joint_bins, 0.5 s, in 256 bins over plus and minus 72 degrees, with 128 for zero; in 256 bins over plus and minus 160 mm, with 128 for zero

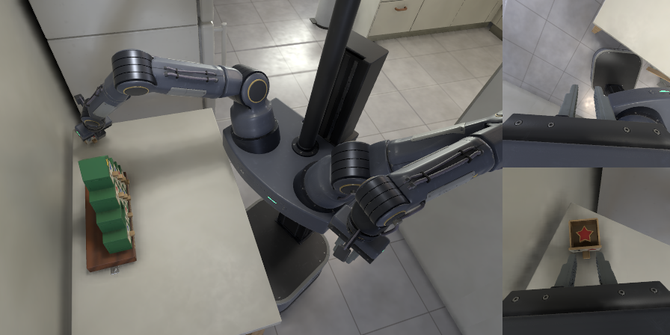R joints 6 62 -55 87 16 15 45, 438 -593 52, 3 -50 -87, -100 -7 0, 30. L joints -46 -31 -42 130 -41 80 18, 236 323 295, 0 0 -100, 0 -100 0, 25. Torso joints 589. Base. Camera 637 374 1012, -45 -40 -80, -73 68 7

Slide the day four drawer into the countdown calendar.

134 135 132 123 129 125 128 70 128 128 128 128 128 128 128 58 128 128 128 128
